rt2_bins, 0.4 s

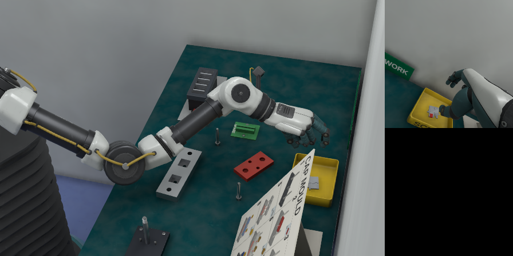R 568 -673 127, 25 -30 -92, 42 -82 38, 54, tips 15 12 124, 24 81 125, 6 81 125, -10 40 66, -22 39 60. Base. Camera -381 -1310 1200, 50 55 -67, 71 -70 -4

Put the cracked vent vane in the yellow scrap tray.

1 128 128 128 128 128 128 112 128 128 128 128 128 128 128 128 128 128 128 128 128 128 128 128 128 128
